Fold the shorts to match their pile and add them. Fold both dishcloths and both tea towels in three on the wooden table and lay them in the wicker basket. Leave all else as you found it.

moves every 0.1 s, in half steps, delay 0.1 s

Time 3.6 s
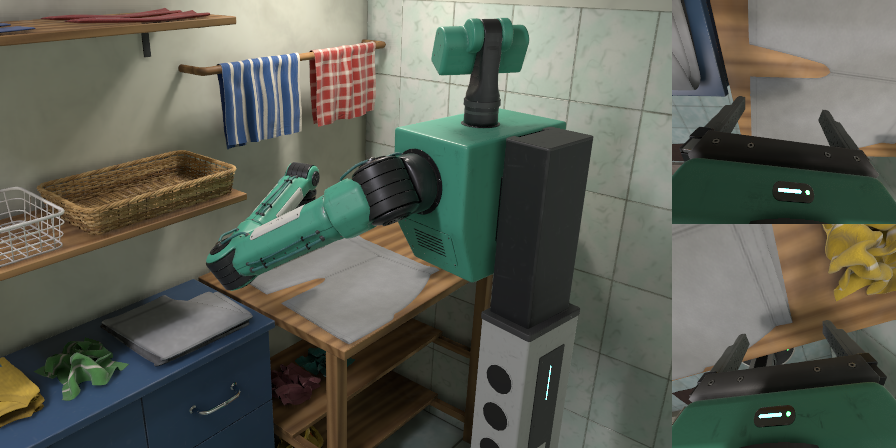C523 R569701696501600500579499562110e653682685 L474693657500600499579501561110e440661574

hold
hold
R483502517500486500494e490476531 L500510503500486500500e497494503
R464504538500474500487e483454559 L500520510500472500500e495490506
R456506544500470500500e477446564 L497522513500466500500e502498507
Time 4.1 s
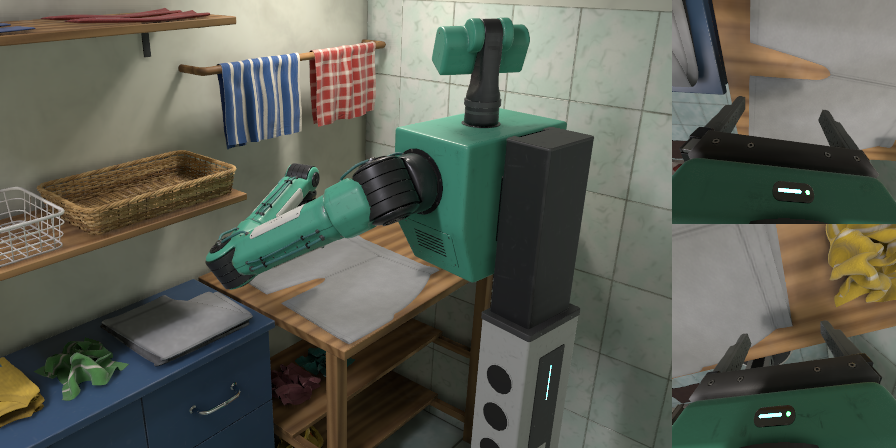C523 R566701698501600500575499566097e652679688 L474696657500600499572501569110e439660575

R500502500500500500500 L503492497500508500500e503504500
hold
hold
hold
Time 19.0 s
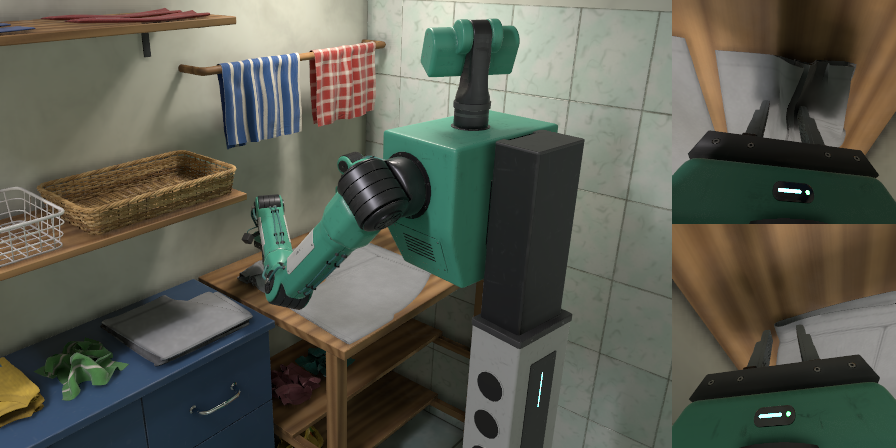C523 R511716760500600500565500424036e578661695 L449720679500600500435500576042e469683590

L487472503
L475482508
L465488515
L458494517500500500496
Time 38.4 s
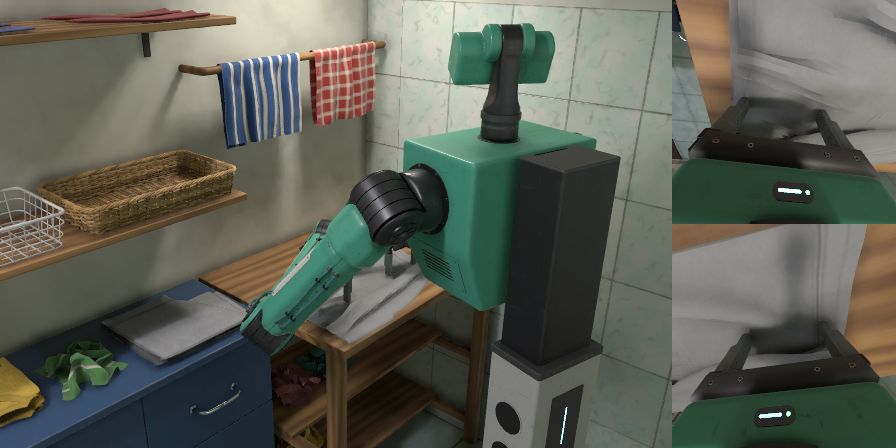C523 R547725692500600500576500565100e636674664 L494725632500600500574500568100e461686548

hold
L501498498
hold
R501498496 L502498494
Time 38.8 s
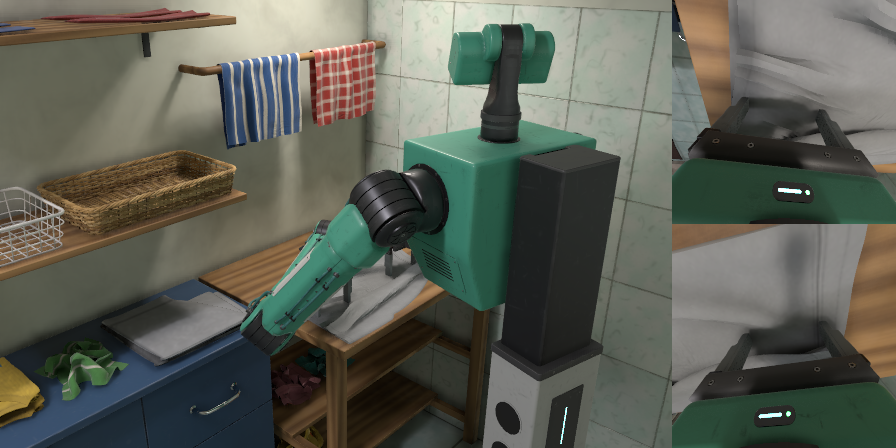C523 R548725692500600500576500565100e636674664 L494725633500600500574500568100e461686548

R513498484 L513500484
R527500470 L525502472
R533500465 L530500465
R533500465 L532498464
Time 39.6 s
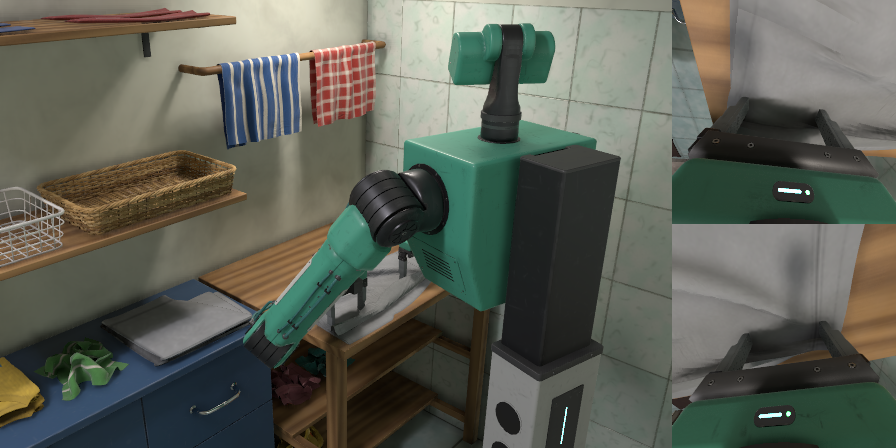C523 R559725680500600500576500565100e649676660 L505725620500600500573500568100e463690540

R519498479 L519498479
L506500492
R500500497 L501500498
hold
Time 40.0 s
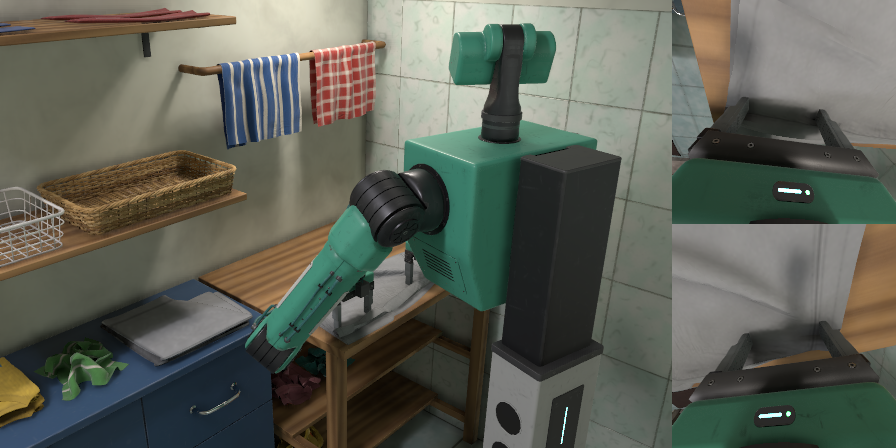C523 R561725677500600500576500565100e651676659 L507725618500600500574500568100e464691539

hold
hold
R508496491 L513498484
R516494480 L527498470
R525494472 L532498464
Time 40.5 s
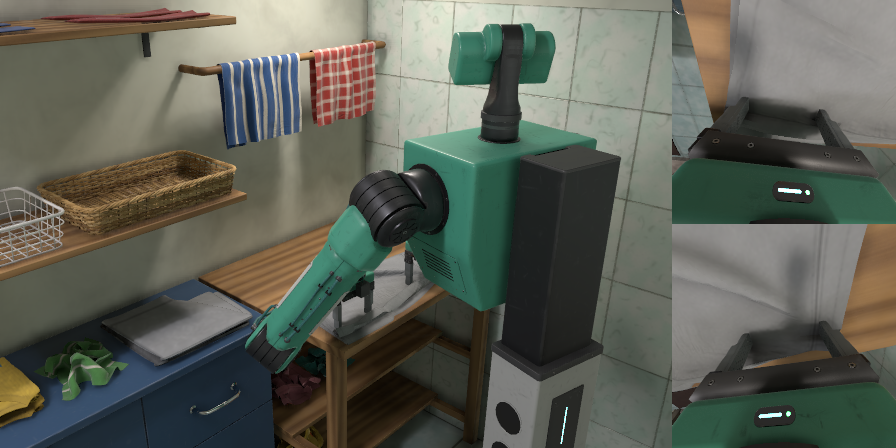C523 R562725676500600500576500565100e653676658 L509725616500600500573500568100e465692537

R531496468 L532498464
R530498465 L532498464
R530500465 L530498465
R530496465 L530496465e503502490
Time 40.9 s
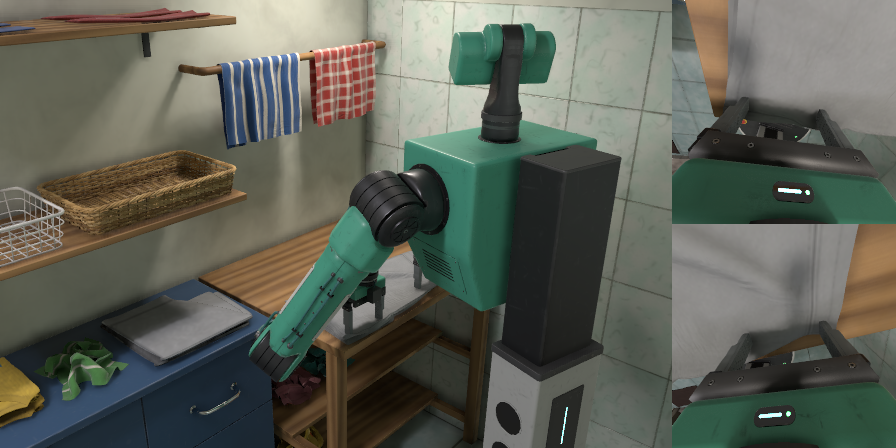C523 R568724669500600500576500565100e661675655 L516725608500600500574500568100e467694533

R529492467 L529494467e493496497
R516492480 L516494480e490494502
R506496492
hold
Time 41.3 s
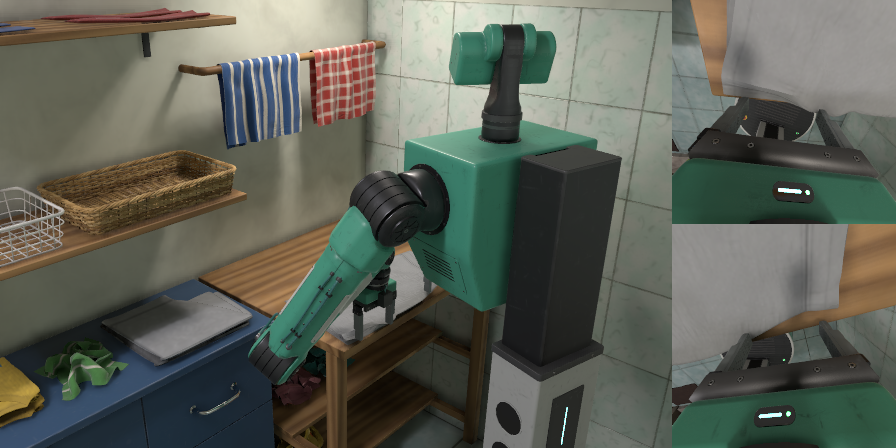C523 R573723664500600500576500565100e665674654 L521724603500600500574500568100e466693532

hold
hold
hold
hold
R495486496500502500495 L494478511500520500495e466472532
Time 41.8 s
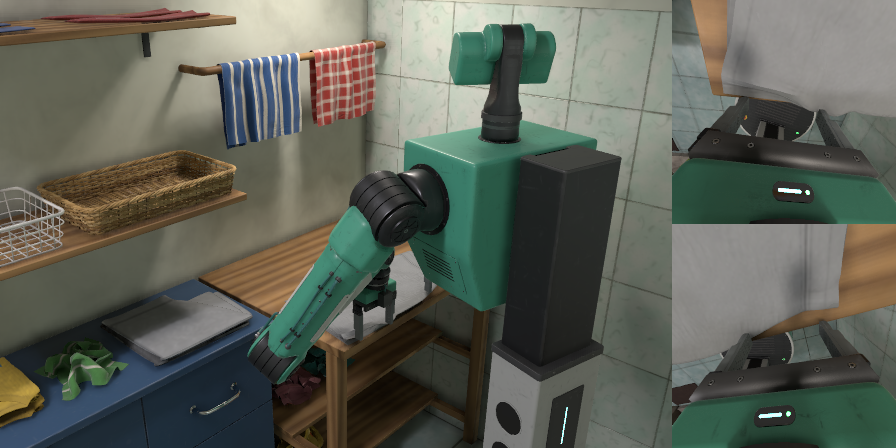C523 R573723664500600500576500565100e665674654 L521724603500600500574500568100e466693532

R491474492500504500490 L487458523500542500490e436442564
R488474490500506500500 L482456529500548500500e428428570
R487480487500506500500 L483468527500548500500e444438557
R487484487 L484478526500550500500e466454542
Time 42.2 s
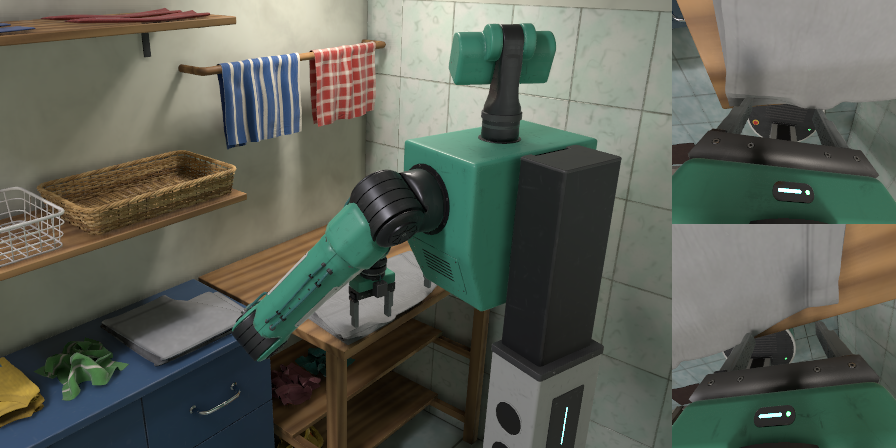C523 R571719663500600500578500563090e662675655 L518717608500600500590500544090e453680546

R486488486500502500497 L486486527500552500500
R484492485 L486492530500552500500
R484494482 L486494530500550500496
R483494483 L488494531500550500500
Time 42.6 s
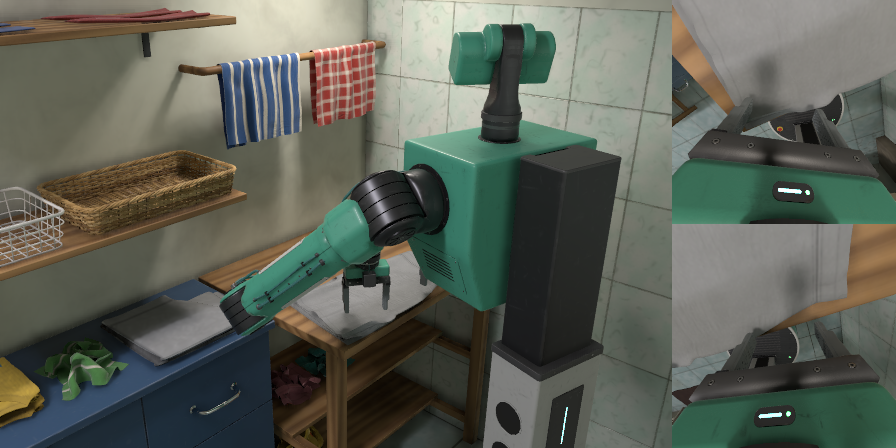C523 R568717660500600500579500562087e658677655 L515714615500600500600500506090e449673552

R481494482500502500500 L488494531500550500496
R481494482 L488494531500550500500
R481496479500502500497 L490494531500552500500
R481496479 L490496531503552500500
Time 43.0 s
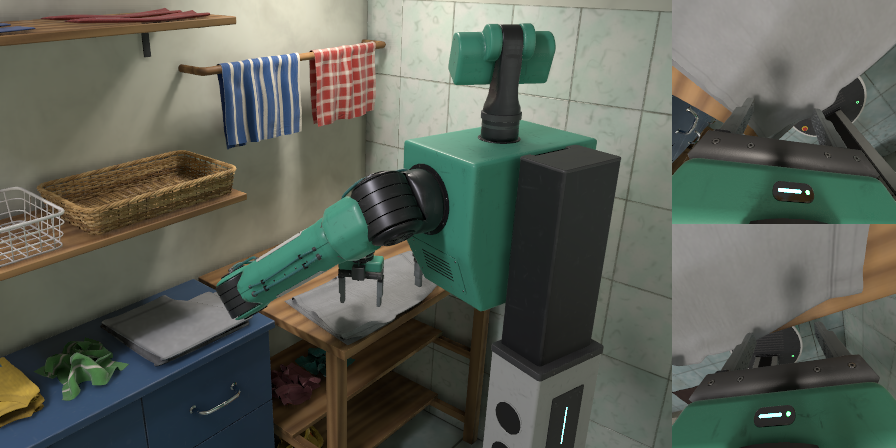C523 R563716656500600500579500561085e653679655 L512714622500600499595500468085e447667558

R481496479 L490496531503550500500
R479496481e475504506 L489496532500550500497
R478496480500500500497e474496513 L491496534500552500500
R479496481500502500500e474498510 L492496535500552500500
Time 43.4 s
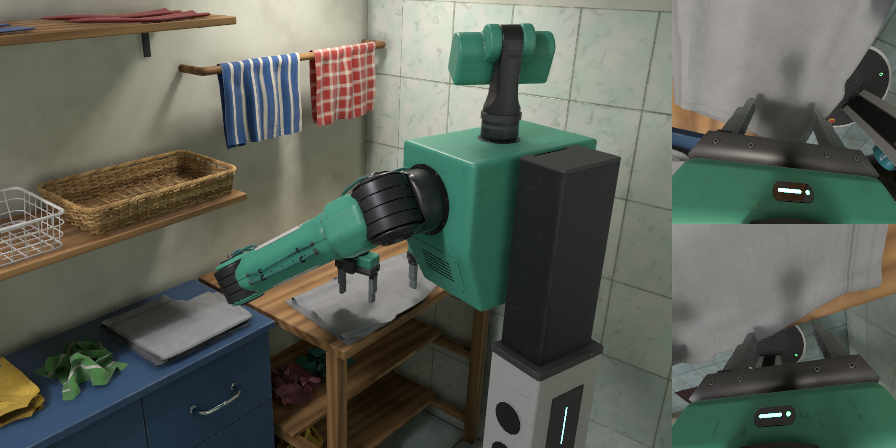C523 R559716652500600500580500560081e648680656 L510713629500600500575500434082e446662564

R481498479e475504503 L492496535502550501500
R479498481e476502504 L494498533502550501500
R479498481500500500497e475498508 L492498532500550500497
R479498481500502500500e477496510 L492498535500550500500
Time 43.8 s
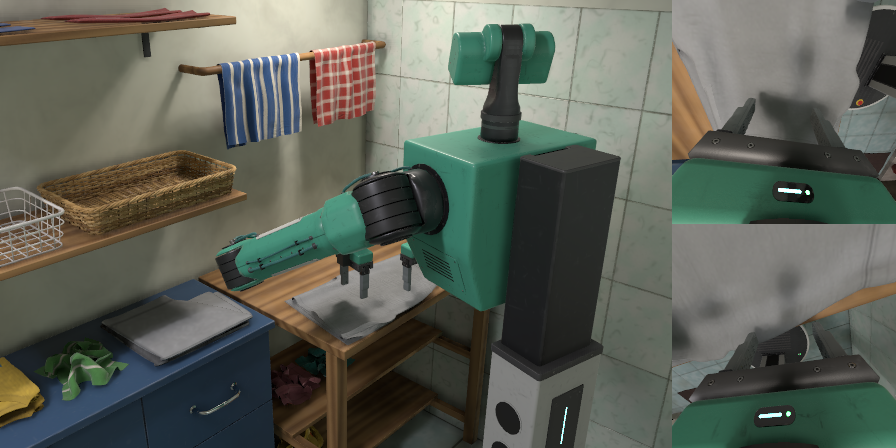C523 R554715648500600500580500560078e643680657 L508713637500600499544500410079e446657570

R479498481e477496510 L495498537500548500500
R479498481e475500506 L496498543502546501500
R478500480e474504500 L498500544503548500497
R478500480e472496509 L499500546501548498500
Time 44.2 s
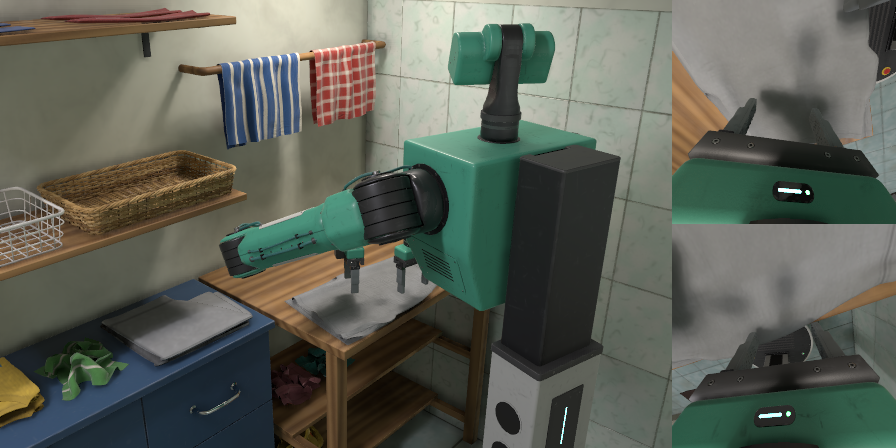C523 R549716645500600500581500559078e638680658 L507713647500600500509500400076e448653577

R478500480500500500496e473486517 L499502548500546500500
R479498481e474492510 L499502548502546501500
R479498481e474502500 L501502547502548501497
R478500480 L500502544502548501500
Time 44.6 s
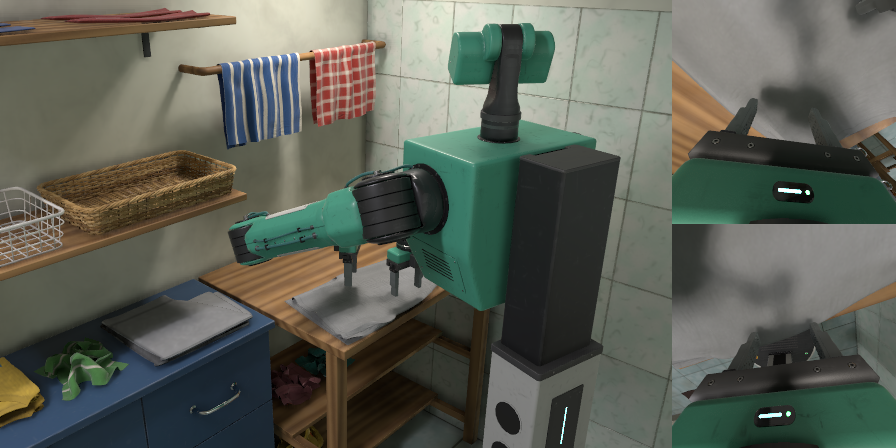C523 R544716641500600500581500559074e632679660 L506714658500600499473499404073e452649585

R478500482502502501497 L501504540500546500500
R480500484 L501504537501546498500
R483502483 L501504534503548500497
R484502485 L501506527502548501500
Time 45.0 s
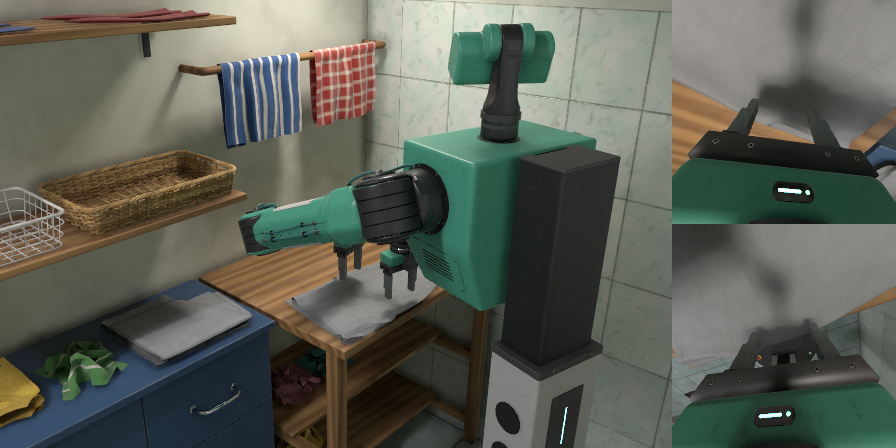C523 R539716637500600500581500558071e627681658 L507715667500600500440500420070e457647591

R486502486 L501508521500544500500
R487508487 L502512517500530500500
R489516488 L498518512502514501500
R492526491 L499526507502508501500
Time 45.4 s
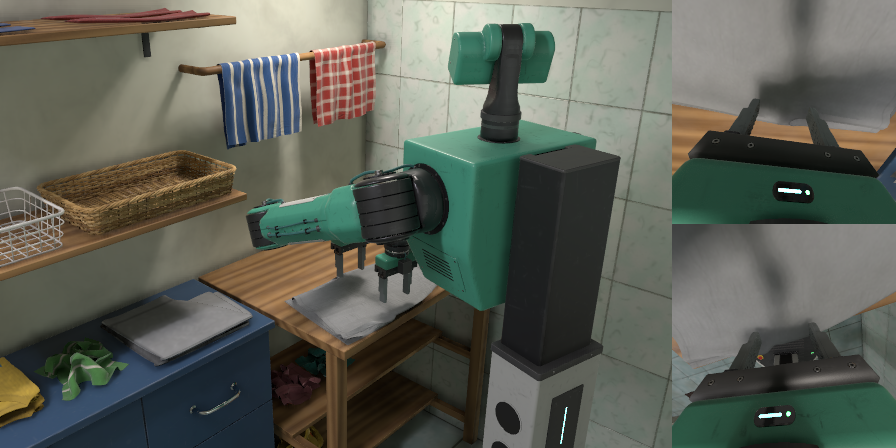C523 R536718634500600500581500558071e624682657 L507718672500600499421500439070e460647594

R493530492 L501528506500506500500
R495520493 L502518501
hold
hold
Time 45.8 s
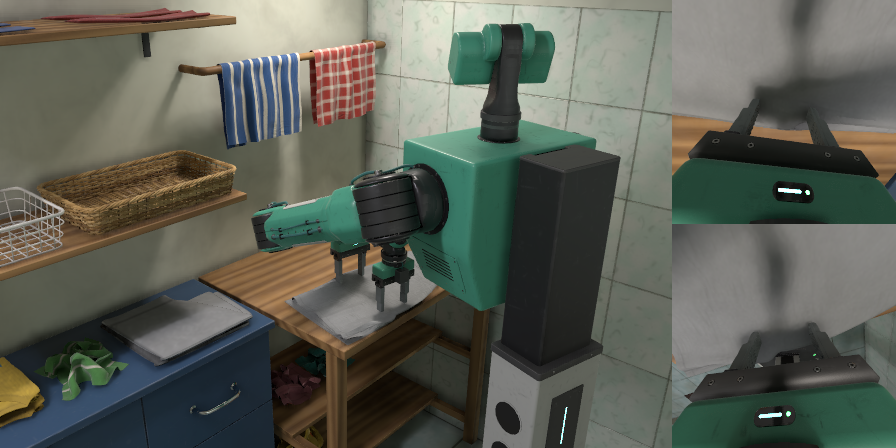C523 R535723633500600500581500558071e623683655 L507723673500600499419499442070e462649594

hold
hold
R500498500
R502498501
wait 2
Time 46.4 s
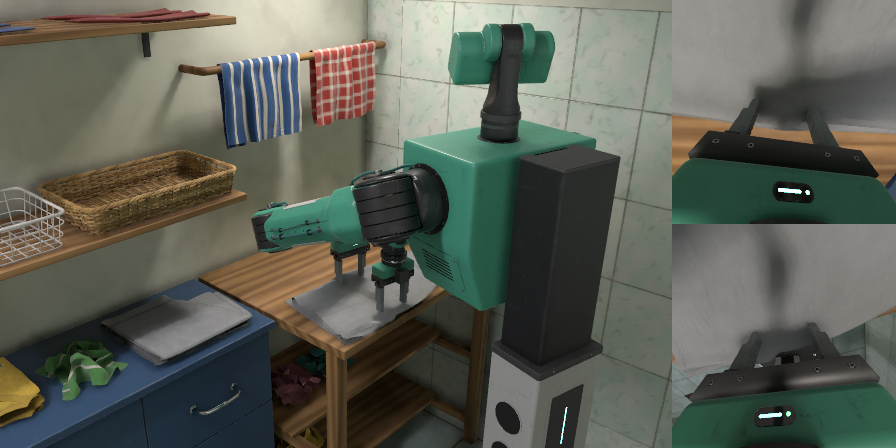C523 R535723634500600500581500558071e623683655 L507723673500600499419499442070e462649594

hold
R501506496498502499500 L496506505
R501512496 L492512509503500500500
R500510497 L495508506
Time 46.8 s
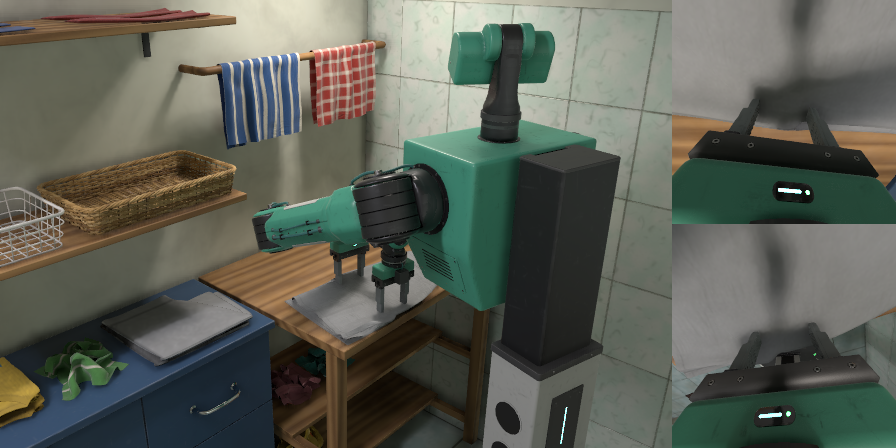C523 R535724633500600500582500558071e624684655 L506725674500600500419500442070e463649594

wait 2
R501498498500500500497
R501498498500500500508
R501502498 L501502498
R500504497 L501504498
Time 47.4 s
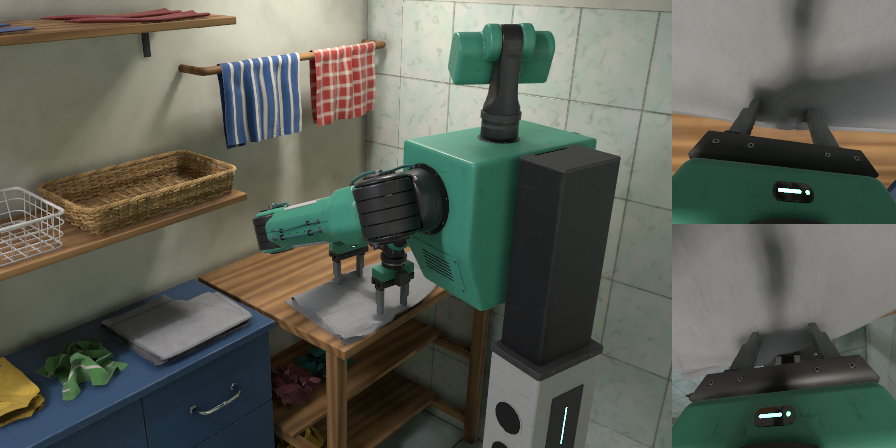C523 R535725633500600499582500558071e624684654 L506725674500600500419500442070e463649594

R500504497
R498506499 L500504497
R500506500
R501506498500500500490 L500504497501502498490
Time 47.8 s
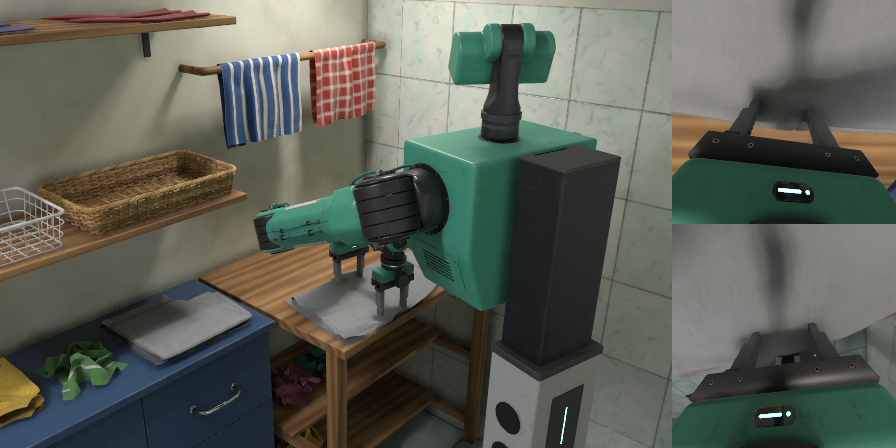C523 R535726633500600500582500558069e624684654 L506725674499600500419500442070e463649594

R501506498500500500490
L498504499498500499500
L498502499
R501504498500500500490 L501502498500500500490
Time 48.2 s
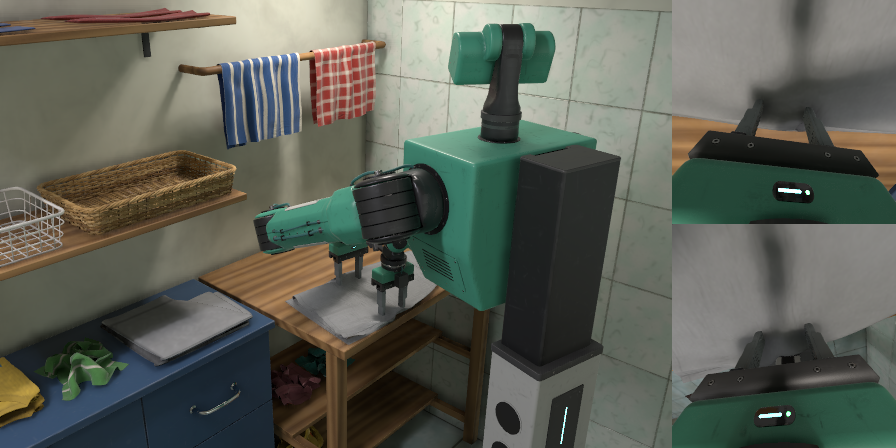C523 R535726633500600500582500558060e624684654 L506726674500600500418500442060e463650594

R501504498500500500490 L500502497501500498490
L501502498
L501502498
R501504498500500500491 L501504498500500500492
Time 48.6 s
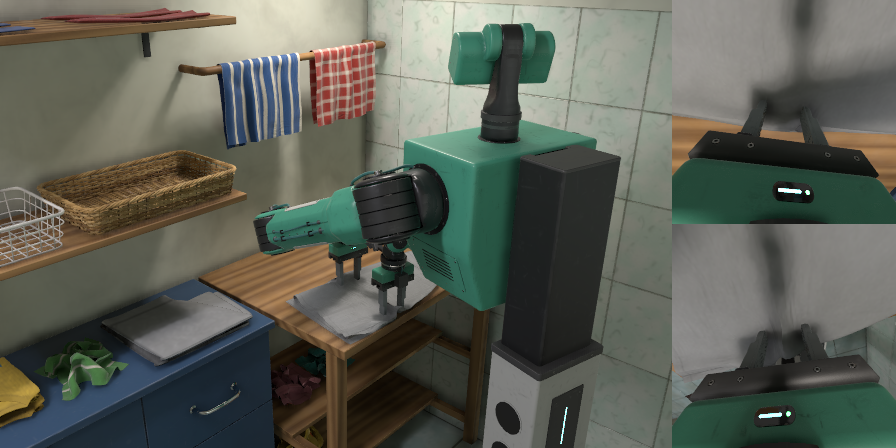C523 R535726633500600500582500558050e624684654 L506726674501600500418501442050e463650594

hold
R501506498
L501504498
R501504498500500500490 L501506498500500500490
R501506498500500500490 L501504498500500500490
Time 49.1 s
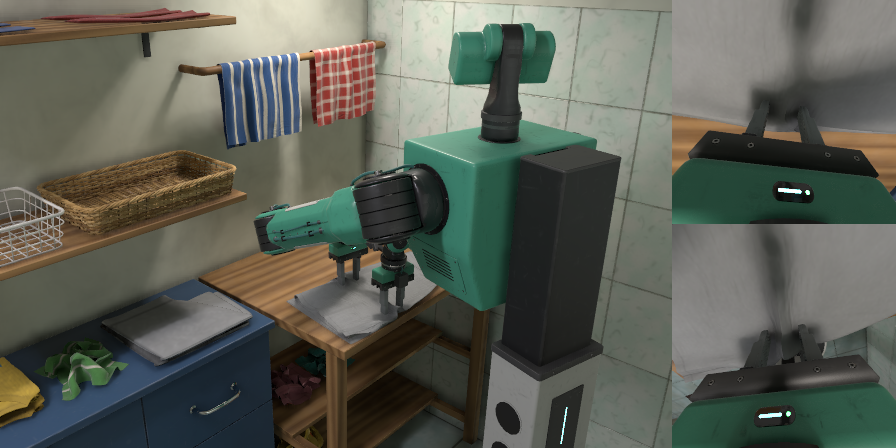C523 R535726633500600500582500558033e624684654 L506726674500600500418500442033e464650594

R501506498500500500491 L501504498500500500490
R501504498500500500490
L500506497
L500506497
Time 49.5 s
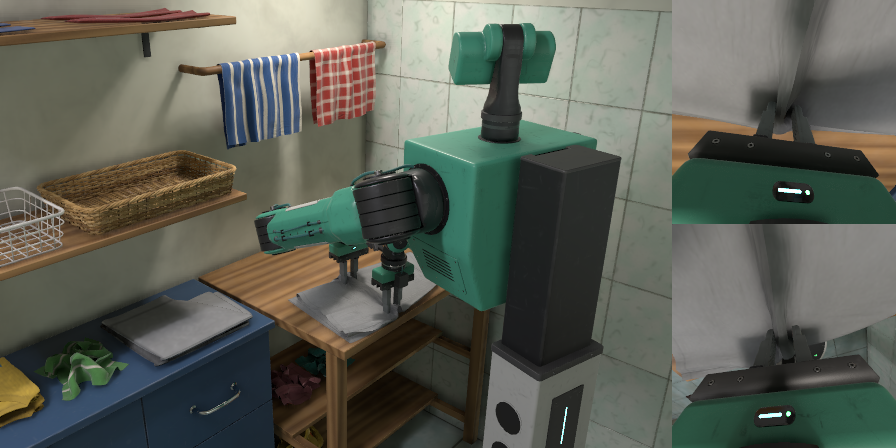C523 R535726633500600500582500558024e624684654 L506726675500600500418500442024e464650594

R501506498498500499491 L500504497500500500491
hold
R501504498500498500491 L500506497500500500492
hold
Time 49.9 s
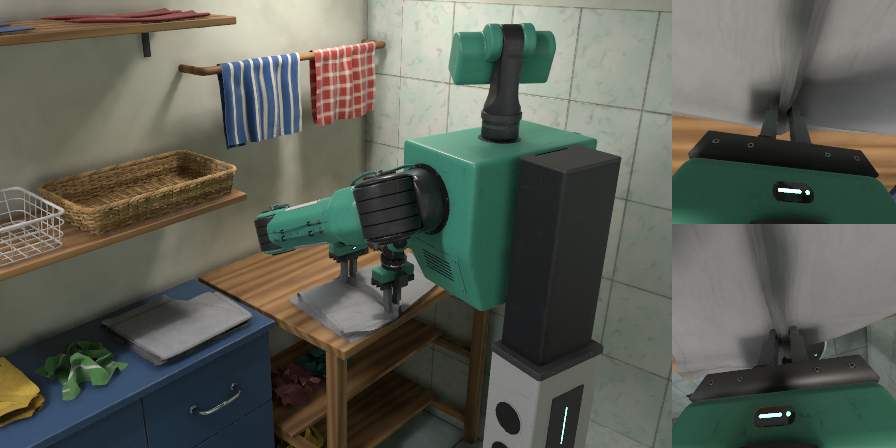C523 R535726633500600500581500558013e624684654 L506726675500600500418500442011e464650594

R501506498500500500494 L500506497500500500495
R501506498501500498494 L500506497500500500495
R503506497501500498494
hold
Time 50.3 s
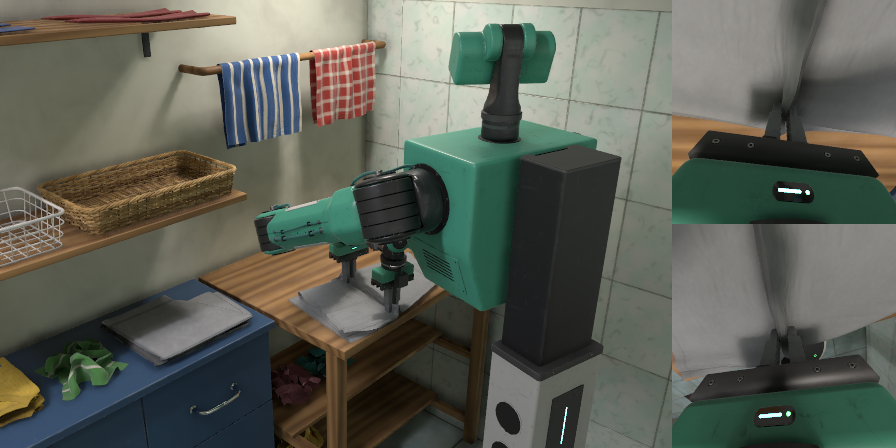C523 R535726633500600500581500558012e624684654 L506726675500600500418500442009e464650594

hold
R501504498
hold
hold
hold
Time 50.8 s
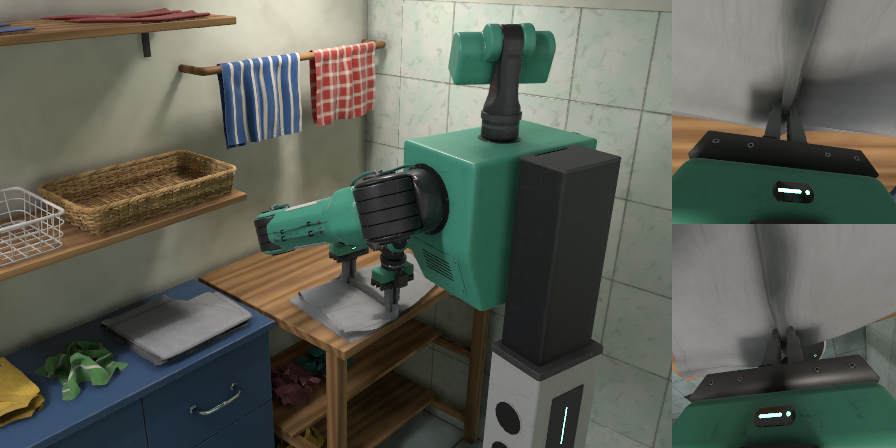C523 R535726633500600500581500558008e623684654 L506726675500600500418500442009e464650594

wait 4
R503502500 L498502496
R503492500e503488500 L498490496e503490500
R501474498e501470498 L500474497e504472501
R503456497e500458500 L500456497e503458503
R501446496e499456502 L501446498e500454503
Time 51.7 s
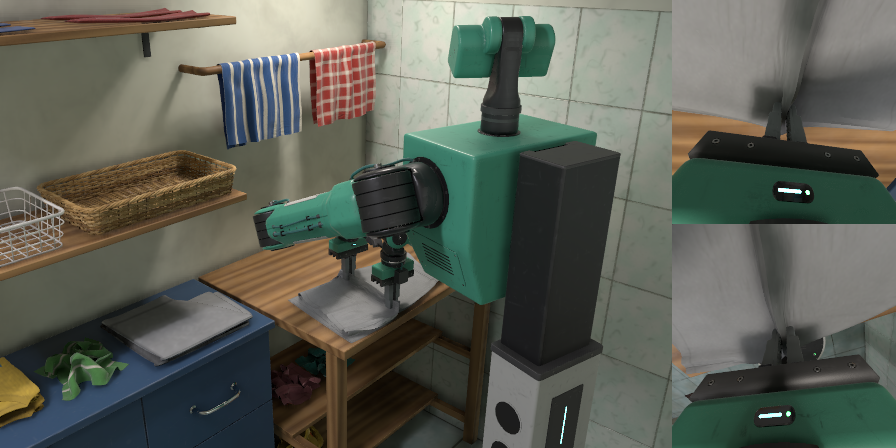C523 R535721633500600500581500558008e624679654 L506721674500600500418500442009e463645594

R500448497e497456503 L501448498e502456501
R501454498e499458502 L501454498e503460503
R501462498e500460500 L498460499e504462501
R501474498e503462497 L498472499e507466501
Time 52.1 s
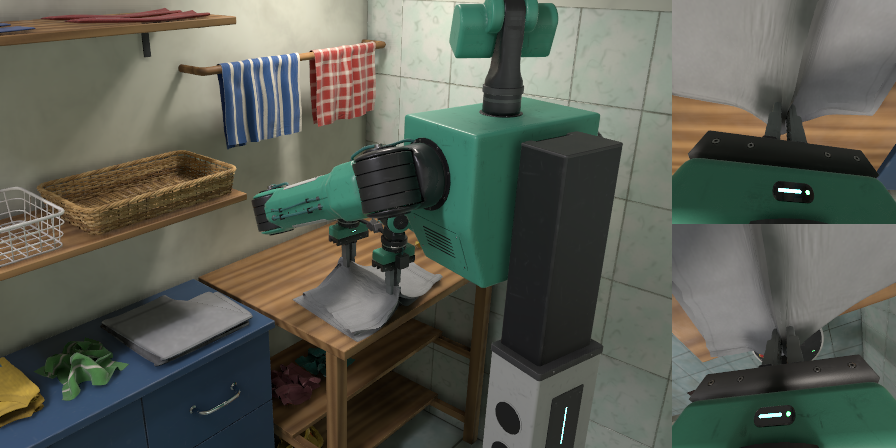C523 R535710633500600500581500558008e624670654 L506711674500600500418500442009e463635594

L501488498
hold
hold
hold
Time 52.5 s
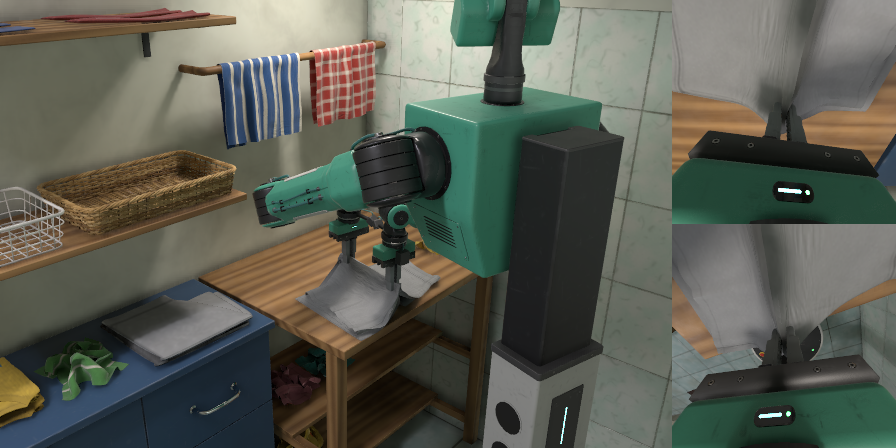C523 R535710633500600500581500558008e624667654 L506710675500600500418500442009e464633594

R500496497
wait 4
L500498497
hold
hold
hold
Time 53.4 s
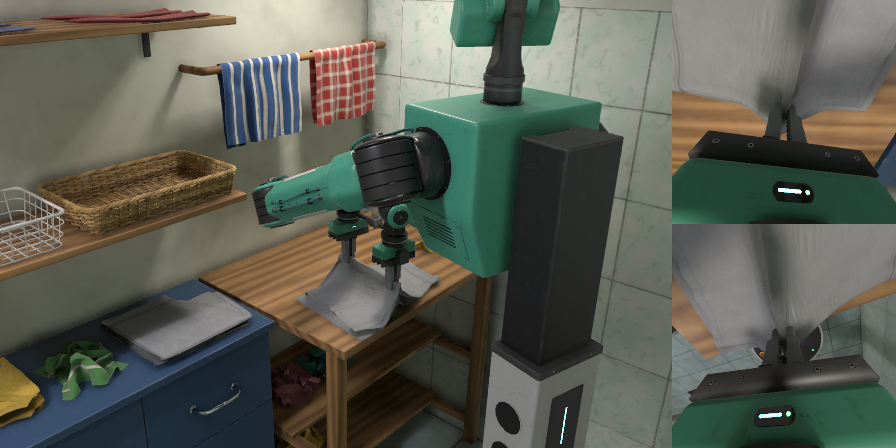C523 R535709633500600500581500558008e624667654 L506710674500600500418500442009e463633594

hold
R501492498e499492502 L501490498e503494503
R501480498e499480502 L501478498e503482503
R501466498e499466502 L500464497e503468503
R500454497e499458502 L500454497e502458501
R500444497e496456502 L500444497e500454503
